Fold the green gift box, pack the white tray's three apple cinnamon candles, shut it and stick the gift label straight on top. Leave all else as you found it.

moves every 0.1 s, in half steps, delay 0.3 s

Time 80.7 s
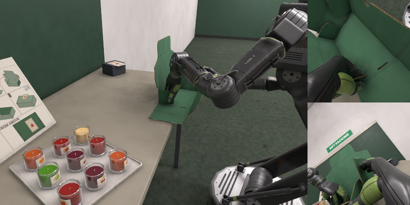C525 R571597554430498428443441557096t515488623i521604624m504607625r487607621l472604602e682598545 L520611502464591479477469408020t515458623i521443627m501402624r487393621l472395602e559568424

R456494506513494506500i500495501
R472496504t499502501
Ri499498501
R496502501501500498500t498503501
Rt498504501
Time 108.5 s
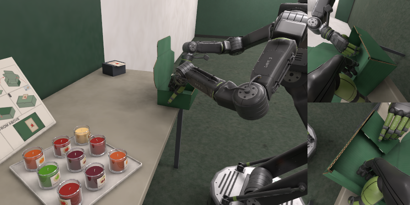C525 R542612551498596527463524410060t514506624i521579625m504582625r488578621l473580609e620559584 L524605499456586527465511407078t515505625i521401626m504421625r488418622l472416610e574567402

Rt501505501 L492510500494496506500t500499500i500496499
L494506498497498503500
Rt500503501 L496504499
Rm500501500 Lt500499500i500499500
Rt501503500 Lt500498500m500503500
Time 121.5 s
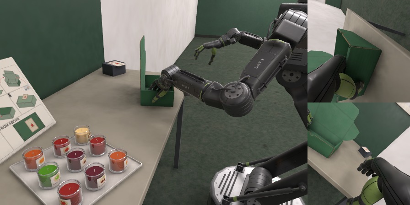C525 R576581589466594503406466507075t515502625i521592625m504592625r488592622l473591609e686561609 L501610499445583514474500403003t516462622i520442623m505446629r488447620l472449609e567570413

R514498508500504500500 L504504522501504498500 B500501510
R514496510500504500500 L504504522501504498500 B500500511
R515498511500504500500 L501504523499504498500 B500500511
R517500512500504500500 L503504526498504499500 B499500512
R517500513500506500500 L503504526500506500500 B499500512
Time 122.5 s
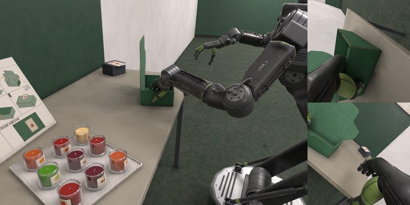C525 R576581589466594502406466508075t515502625i521592625m504592625r488592622l473591609e686555612 L501610499446583514474500403003t515462622i520442623m505446629r488447620l473449609e569572416

R521498515500506500500 L503504530501506498500 B499500514
R521498513500506500500 L503502530501506498500m502521488 B500500514
R519498514500506500500 L503502530500506500500 B500500514
R518498516500506500500 L503502530500506500500 B500501514
R519498514500506500500 L503502530500506500500 B499501514
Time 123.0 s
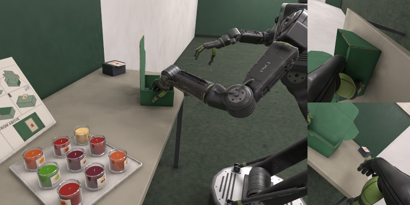C525 R576581589466594503406466507075t515502625i521592625m504592625r488592622l473591609e686551614 L501610499446583514475500403003t514462622i519442623m503446628r488447620l472449609e571573417

R519498512 L502502528501506498500 B499500513
R519498512500504500500 L502502528500506500500 B499500513
R519498514500506500500 L504502528500504500500 B500500513
R517498513500506500500 L505502526500504500500 B500500513
R517498512501506498500 L503502524501506498500 B500500512
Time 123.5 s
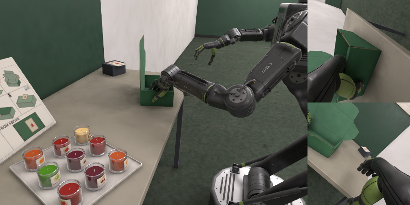C525 R576581589466594503406466507075t515502625i521592625m504592625r488592622l473591609e685542617 L501610499446583515474500403003t514462622i519442623m503446628r488447620l472449609e572573419

R517498512 L503502524 B499500511
R515498511500504500500 L503502524500504500500t496476489i501514494r500501500l500501500 B499501511
R515498511500504500500e510466503 L504502522500504500500 B500501510
R515498507500504500500e506470502 L502502520500504500500 B500500510
R513498506502504501500 L502502515500504500500 B500500509
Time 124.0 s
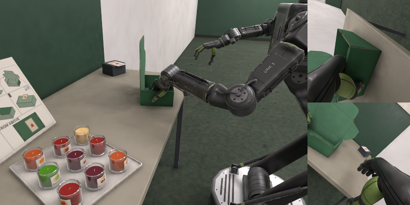C525 R576581589466594503406466507075t515502625i521592625m504592625r488592622l473591609e683533620 L501610499446583514475500403003t514462622i520442623m503446628r488447620l472449609e574574420

R510498507 L502502515 B500500508
R511498505500502500500 L504502514501504498500 B500500507
R509498505500504500500 L503502511 B499500506
R509498505 L503502511 B499500505
R508496502 L504502507500502500500 B500500504
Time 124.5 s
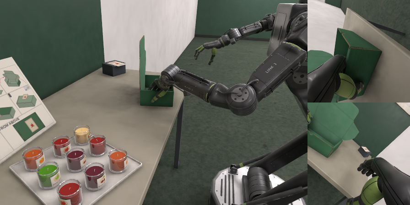C525 R575581589466594503406466507075t515502625i521592625m504592625r488592622l473591609e682530620 L501610499446583514475500403003t514463622i521443623m503447628r488447621l472449609e574573421

R506498500 L505502506 B500500503
R502498501500502500500 L503502505 B500500502
hold
hold
hold
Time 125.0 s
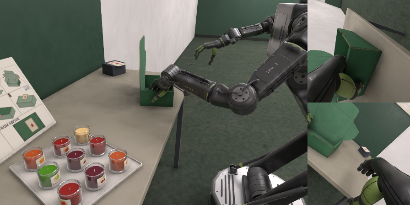C525 R576581589466594503406466507075t515502625i521592625m504592625r488592622l473591609e683533619 L501610499446583514475500403003t514463622i521443623m503447628r488447621l472449609e575573421

L501498498500500500500 B501501500
Lt496474488l502500500 B504508500
Lt496476489i499513494m502519489 B510517500
Lt494483493i499509496m502517491 B516528500
Lt494484493i499508496m502516491 B522537501
Li499507497m502517491 B526545501
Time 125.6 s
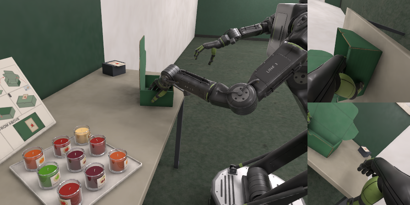C525 R574581588466594502406466508075t515502625i521592625m504592625r488592622l473591609e680533616 L500610498446583513475499403003t514463622i521443623m503447628r488447621l473449610e572573419

Lt496483493m504518490r500500501l500501499 B530551501
B532555500
Lm501516491r500501500 B533556500
Li500506498r500503499 B533556500
Lt497482493m499514493 B532555501
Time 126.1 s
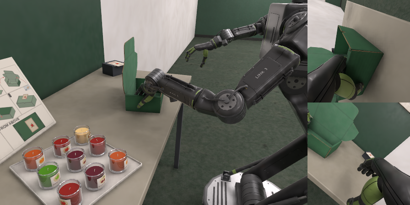C525 R555581569466594503406466507075t515502625i521592625m504592625r488592622l473591609e660533597 L481610478446583513475500403004t512464622i520444622m504447628r488446621l473448609e552573398

Lt498481493i500504498m496509496 B530551501
Lt500477491i500505498m498513494 B527545501
Lt501481493i500505498m502516491l499500500 B522538500
B517530500
Lm501515492 B512520500
